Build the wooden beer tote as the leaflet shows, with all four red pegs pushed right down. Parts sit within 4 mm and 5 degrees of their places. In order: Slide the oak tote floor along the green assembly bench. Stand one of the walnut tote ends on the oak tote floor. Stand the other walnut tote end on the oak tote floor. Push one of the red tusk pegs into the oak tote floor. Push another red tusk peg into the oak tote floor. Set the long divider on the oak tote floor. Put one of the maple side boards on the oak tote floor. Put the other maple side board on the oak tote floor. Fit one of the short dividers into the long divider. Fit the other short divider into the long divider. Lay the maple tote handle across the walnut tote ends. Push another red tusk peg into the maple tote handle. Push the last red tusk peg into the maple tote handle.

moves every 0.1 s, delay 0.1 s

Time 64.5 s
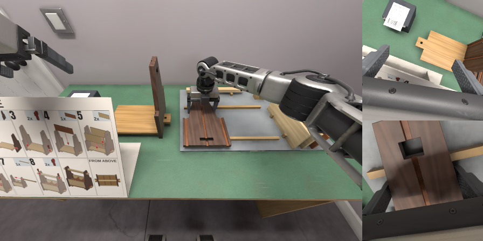C549 R524611360501600500600499500104e567545304 L422538319490579560599501516110e372515247 E500549

R500494499504500500500
R500486499508500500500
R501477500512500500500
R500469499515499500500
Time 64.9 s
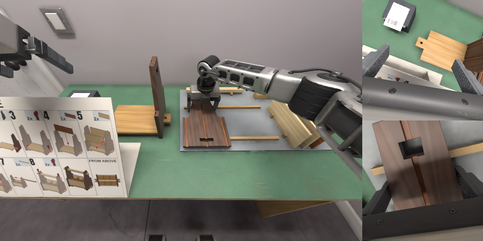C549 R524606360501599512600499500104e574542303 L422538319490580560599501516110e372515246 E500549

R500465496517499501500
R500465494518500501500
R500466491518500500500
R499467487518500500500
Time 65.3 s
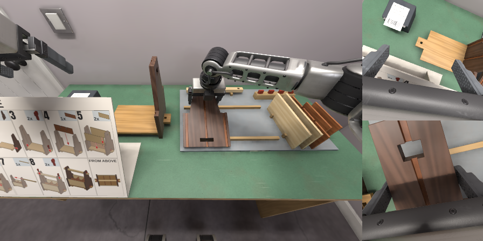C549 R524591357500592539600500500104e586536300 L422538319490580560599501516110e372515247 E500549

R500468484517500500500
R500469481516500500500
R500471478515499500500
R500475475513500500500
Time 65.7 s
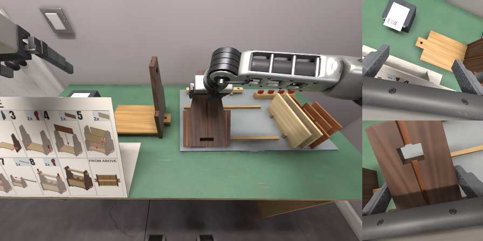C549 R524578349500579561600500501104e593532296 L422538319490580560599501516110e372515247 E500549

R500478473511500500500
R500481473510500500500e504492497
R500483472509500500500
R500482473507500500500
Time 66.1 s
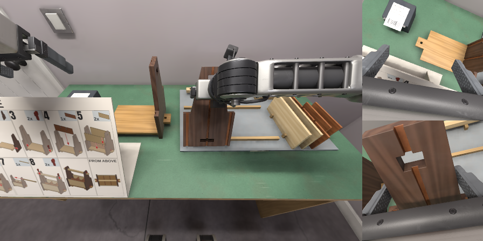C549 R524569337499568573600500501104e596529294 L422538319490580560599501516110e372515247 E500549

R500477481505500500500
R499470491503499500500
R496467497503497500500
R493466500504494501500 L501499500
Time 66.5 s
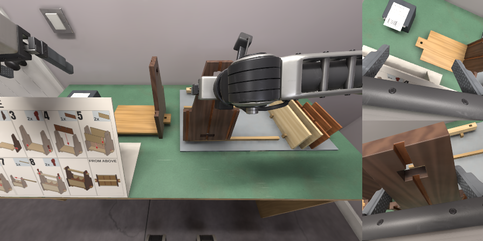C549 R523559332498564577600500502103e596526294 L422538319490580560599501516110e372515246 E500549

R488460502506490503500e505483494 L504496500500501501500
R485453503508487504500e508480491 L509491499501503501500
R483448503509486504500 L519483499501507502500
R481445503510485504500 L528475499502511503500
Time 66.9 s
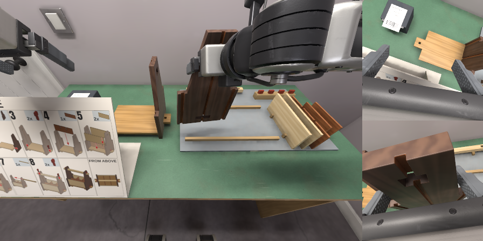C549 R517537333480554582598504521103e599516291 L427533319491579561599503511110e373512249 E500549

R481445503511484505500 L535468499502513503500
R482445503511484505500e507488492 L539464498502514504500e516467515
R482445502510485505500e504488493 L542462498502515504500e519464515
R482446501510485505500e501490496 L542463498503516504500e521467514
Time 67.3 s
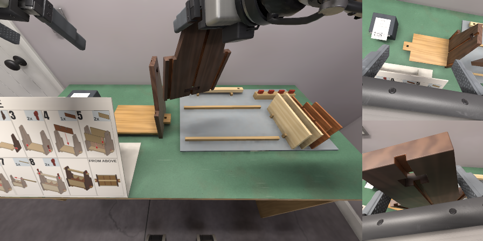C549 R509516334460541582591505541103e601513288 L441520319499577564599508493110e378502254 E500549

R484454501509486504500e501494498 L542463499503516504500e522470513
R486465501509488504500e500498499 L542462498503515503500e524472512
R486479500509488504500 L542462498502515503500e525474512
R485491500509487504500 L542463498502516504500e527475511
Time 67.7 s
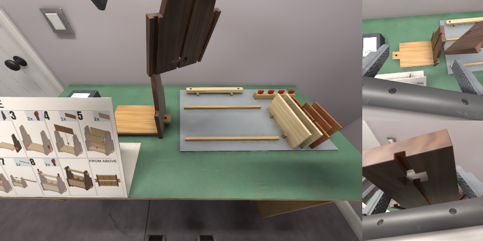C549 R501498334440526576579503562103e601510287 L462502318511574566593515468110e391485261 E500549

R488499501507490503500 L541464498503515504500
R493502500505493503500 L540465497503515503489
R496501499 L537469497502514503500
L536474498502513503461
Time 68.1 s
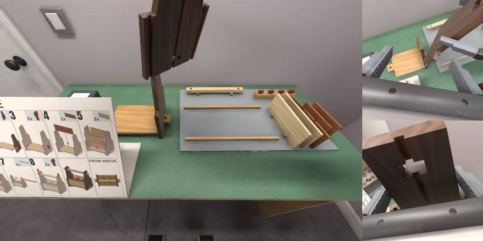C549 R498498334431518570571501570103e602515288 L479486316522573565583521448099e403476266 E500549

L538478498503514504500
R500499500501500500500 L539481497503515504475
L532487497502512503500
L522492499502507501500
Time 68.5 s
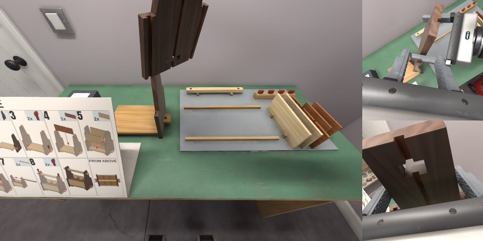C549 R498498334431517570571501570103e602515288 L494479315530573562570527434044e413472269 E500549

R500500499 L510496499501504500500
Le501498497
L500500500
hold
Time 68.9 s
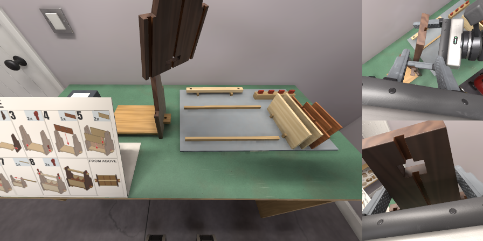C549 R498498334431518570571501570103e603515288 L498477315532572561567528431044e417470270 E500549

hold
hold
L501504506
L502508512501499499500
L504512515
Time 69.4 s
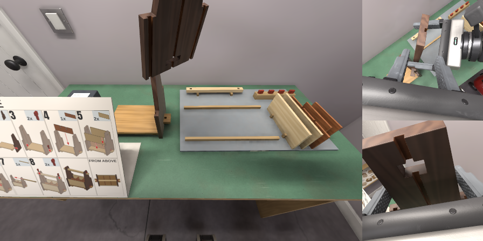C549 R498498334431518570571501570103e603515288 L498478317532572561567528431044e417471271 E500549

L505514516
L507516516
L508517515
L507515512
